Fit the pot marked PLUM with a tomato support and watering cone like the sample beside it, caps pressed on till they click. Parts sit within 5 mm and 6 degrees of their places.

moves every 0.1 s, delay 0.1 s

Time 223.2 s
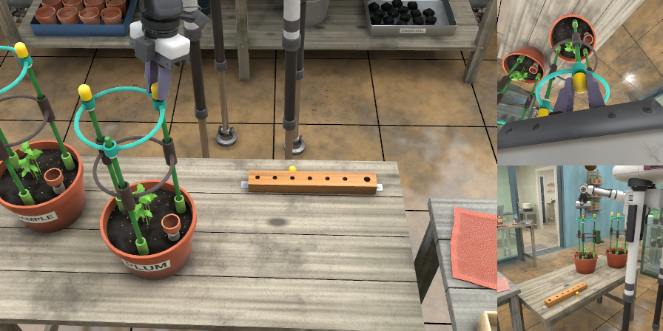C549 R451680450482596480576500434021e408644532

R499508500
R499511500
R499514499
hold
hold
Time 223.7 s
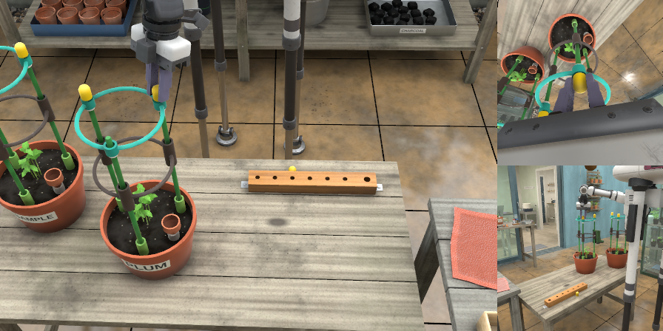C549 R451681451482596479576500434021e408645532

R499509499
R499505499
R499502499
R500500499501500500523
hold
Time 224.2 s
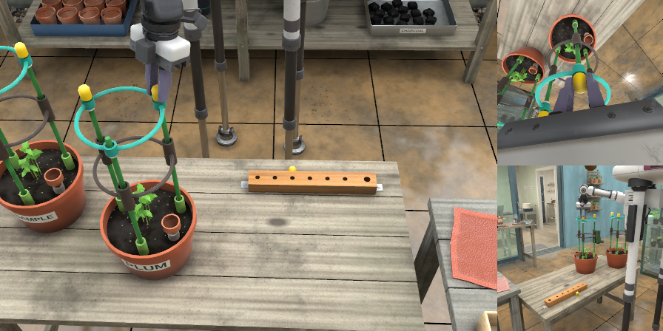C549 R451681450482596480576500434021e408645532

R500500500
hold
hold
hold
hold
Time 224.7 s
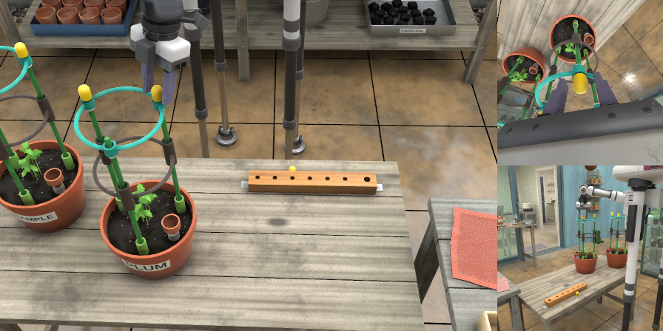C549 R451681450482596480576500434044e408645532

hold
R502490502
R505483505
R513489512500498500500
R521503518500495500500
R525522520500494500500
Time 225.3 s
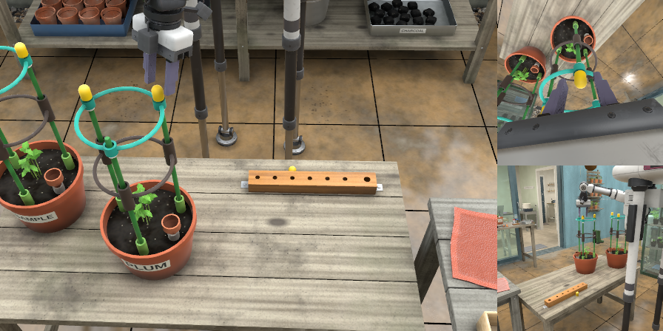C549 R454677454482596480577500436044e409644533

R526537519500493500500
R526543519501493500500e496518500
R526544520501493500500e497518499
R527543520500493499500e498519497
R527543520500493499500e498519495
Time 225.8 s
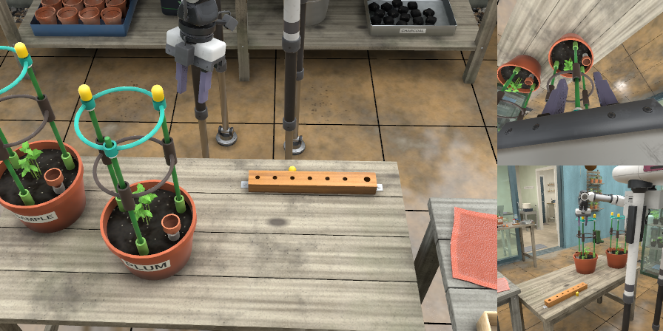C549 R468697465485596478584501446044e406653532

R526544520500493500500e500519493
R526543520500493500500e502520491
R526543520500492499500e503521491
R526543520500492500500e504520489
R526543520500493500500e508520486
